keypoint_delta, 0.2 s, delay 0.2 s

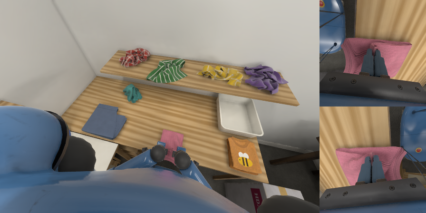R 129 775 162, 9 93 34, -23 35 -91, 7. L 11 775 193, 8 94 34, 23 -35 91, 7. Base. Camera 1610, 0 82 57, 100 0 0

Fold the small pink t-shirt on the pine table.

R500508497497503492499499500 L499508496498504494500500502 B500500500
